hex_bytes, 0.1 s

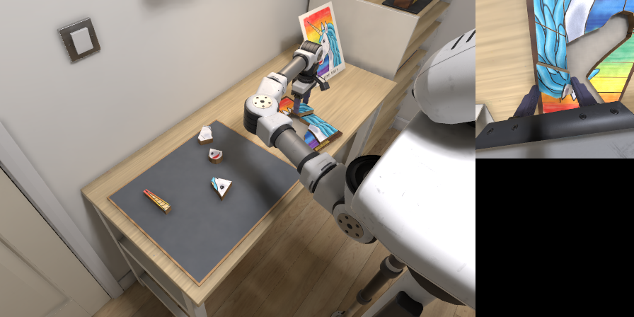R 244 785 980, 0 100 0, -60 0 -80, 62. Base. Camera 842, 0 74 67, 100 0 0

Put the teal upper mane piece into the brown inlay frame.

7FF7F88038037FD80885B800800800
